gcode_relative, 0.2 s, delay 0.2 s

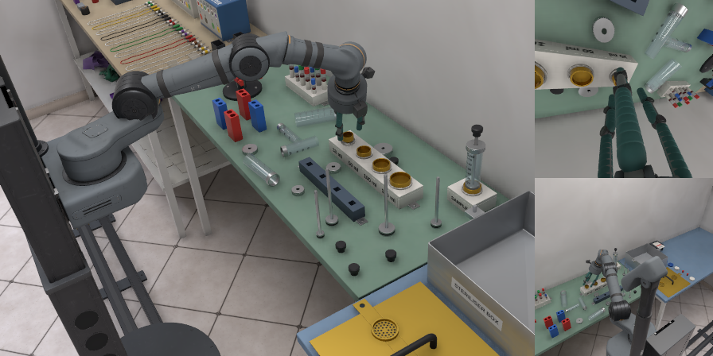R 735 -51 99, 18 38 -91, -85 52 4, 56. Base. Camera -52 -1293 1069, 31 73 -60, 87 -48 -13

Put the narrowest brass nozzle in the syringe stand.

G91 G1 X1.2 Y1.6 Z-2.2 A-7.5 B2.5 C5.1 S56.2
